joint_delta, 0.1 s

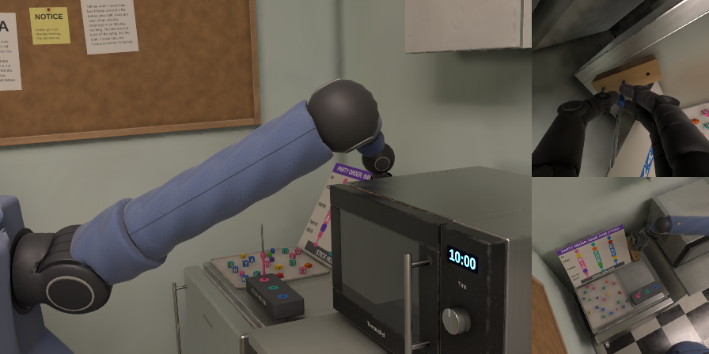R joints 24 123 -34 101 -62 17 18, 492 -900 112, 26 -17 -95, 24 96 -10, 1, tips 0 -13 176, 15 7 176, -15 14 179. Torso joints 481. Base. Camera -1040 -617 597, 98 2 -18, 1 -100 -5

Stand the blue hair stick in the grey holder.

R498504507497496506499499t500506497i500500500m500493498 B500500500
